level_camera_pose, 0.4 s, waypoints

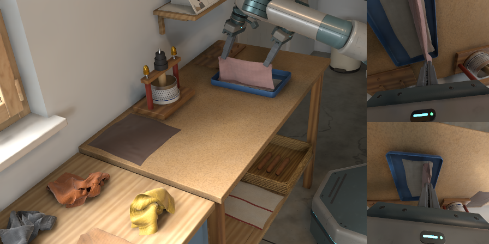R 293 863 1765, -43 90 10, -52 -15 -84, 2. L 121 865 1873, -34 94 5, -53 -15 -83, 2. Base. Camera 990, -4 54 84, 100 7 0
R573716691457590510448485416002 L530716718466594505447485417002 B500500500

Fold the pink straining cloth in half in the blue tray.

R575719694455589506447479418000 L532720722464593502446481418000
